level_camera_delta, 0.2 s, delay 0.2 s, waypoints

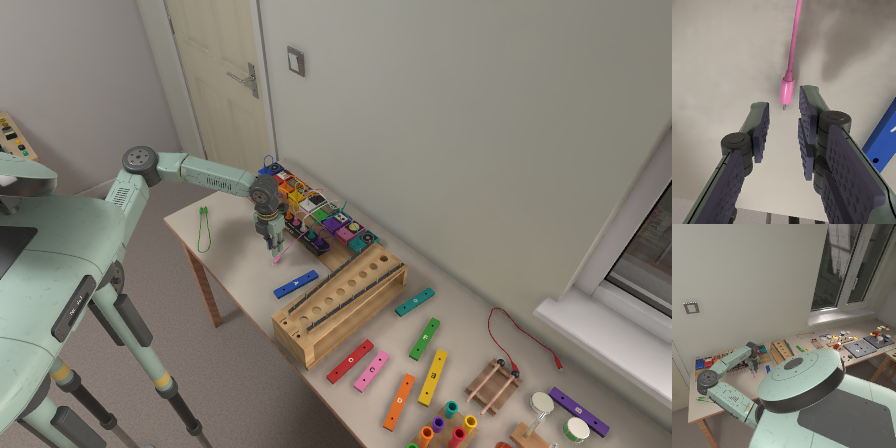R -214 1034 954, 0 100 0, 81 0 -58, 22. Base. Camera 1108, -1 70 72, 100 1 0

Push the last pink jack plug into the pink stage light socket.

R510522510500500500500 B500500500
